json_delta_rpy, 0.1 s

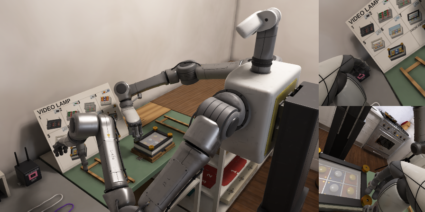R 561 91 87, -2 2 -100, -91 41 3, 20, tips 16 32 134, 27 69 136, 6 67 134, -11 46 60. L 541 440 162, 0 0 -100, -100 0 0, 104, tips 7 24 126, 25 -126 126, 7 -126 127, -11 -127 123. Base. Camera -246 914 830, 56 -70 -45, -78 -63 1

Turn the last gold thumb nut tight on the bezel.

{"right": {"position": {"x": 0.0, "y": 0.4, "z": 0.1}, "rotation": {"roll": 0.1, "pitch": 0.0, "yaw": 12.8}, "grip": 0.25, "middle": {"middle_x": 0.0, "middle_y": 1.0, "middle_z": 0.5}, "ring": {"ring_x": 0.0, "ring_y": -1.5, "ring_z": 3.5}}}
